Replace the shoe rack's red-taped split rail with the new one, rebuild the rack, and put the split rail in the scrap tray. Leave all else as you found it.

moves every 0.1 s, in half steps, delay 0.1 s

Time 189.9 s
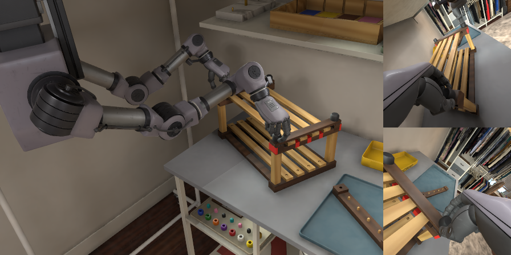C533 R553672497500600500569500427022t515529624i522565625m505566625r489540563l473538557e465638479 L510672587500600500410500543022t514472624i522434625m505434625r489460563l473463556e427650560

R498500500500396500500l500500498 L500500498500396500500t502487496m500507497l500500498
R498500498500388500500r500500497l500500498 L502500498500388500500t503485496i499508498m500508497r500500497l500500498
R498500498500388500500r500501497l500500498 L502498498500388500500t503483495i499510497m500509497l500499498
R498500500500384500500 L502498500502384500500r500499497l500499498
R498498500502386500500r500501498l500501498 L502498500502386500500l500499498
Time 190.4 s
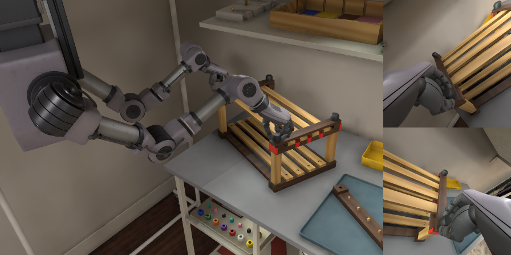C533 R552672497500600499599500515022t515529624i522565625m505566625r488541558l473538554e457653471 L510672587500600499413500451022t514471624i522435625m505435625r489460559l473462553e426657540

R498498498502386500500 L502498500502386502500r500499498
R498498498502386500500 L504498499502386502500
R500498498502384502500r500501499l500501498 L504498501502384500500t503482495r500499499l500499499
R500498498502386502500 L502498502502386500500
R500498498502392502500 L502498502502392502500
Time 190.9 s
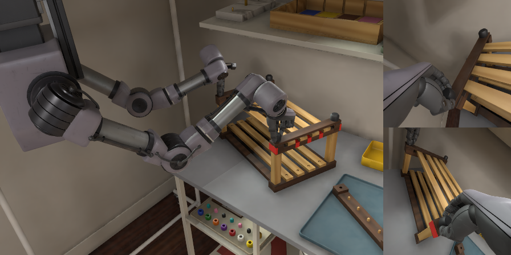C533 R552672497500600499536501593022t515529624i522565625m505566625r488542556l472539552e470651456 L511672587501600499500499400021t515472624i522435625m505435625r488458556l472461551e436647531

R500498498502406502500 L502496502500404502500
R500494498502434502500 L499494504500434502500
R500492498502472500500 L498490502500470502500
R498494500 L498492500500496500500
R498496500500500500500 L498494500500512500500t501485496i499508498m500506498r500499500l500499500
